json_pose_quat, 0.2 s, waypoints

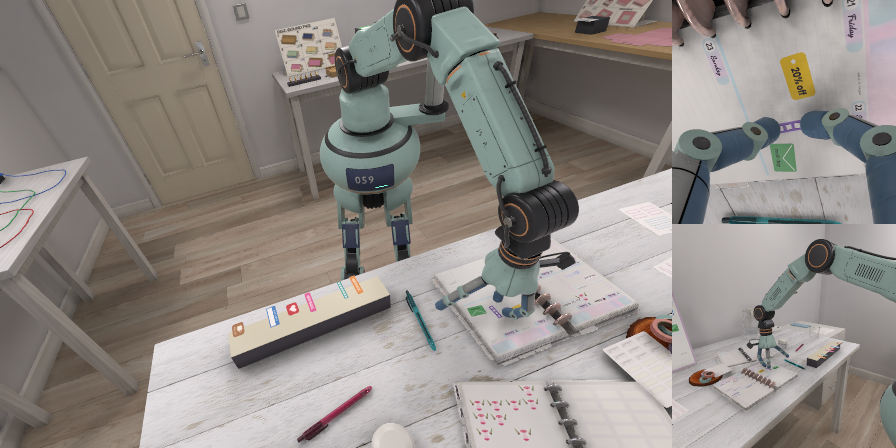R 519 238 792, -13 -1 -99, 91 -40 -12, 82, tips 0 -12 147, 19 11 147, -98 56 127. Base. Camera 942 23 1353, -78 -14 -62, -6 99 -14
{"arm": {"position": [0.519, 0.238, 0.792], "rotation": [0.030, -0.834, -0.547, 0.060], "gripper": 0.082, "thumb": [0.000, -0.012, 0.147], "index": [0.019, 0.011, 0.147], "middle": [-0.098, 0.056, 0.127]}, "base": [0.000, 0.000, 0.000]}

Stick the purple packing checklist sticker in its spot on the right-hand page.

{"arm": {"position": [0.523, 0.235, 0.796], "rotation": [0.017, -0.809, -0.586, 0.027], "gripper": 0.081, "index": [0.018, 0.010, 0.147], "middle": [-0.097, 0.056, 0.127]}}
